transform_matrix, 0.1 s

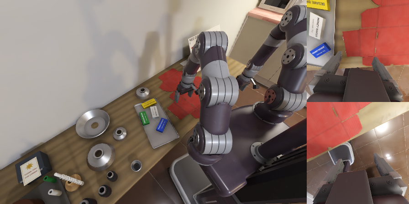R 300 -351 120, 0 0 -100, 0 -100 0, 94. L 413 18 134, 0 0 -100, 0 -100 0, 94. Base. Camera -25 447 844, 55 -26 -79, -45 -89 -1
right matrix: 1.000 0.000 -0.001 0.300 0.000 -1.000 0.000 -0.351 -0.001 0.000 -1.000 0.120; gripper: 0.094
left matrix: 1.000 0.000 -0.001 0.413 0.000 -1.000 0.000 0.018 -0.001 0.000 -1.000 0.134; gripper: 0.094
base: 0.000 0.000 0.000

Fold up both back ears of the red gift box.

right matrix: 1.000 0.000 -0.001 0.300 0.000 -1.000 0.001 -0.351 -0.001 -0.001 -1.000 0.120
left matrix: 1.000 0.000 -0.001 0.414 0.000 -1.000 0.001 0.017 -0.001 -0.001 -1.000 0.134
base: 0.000 -0.050 0.044
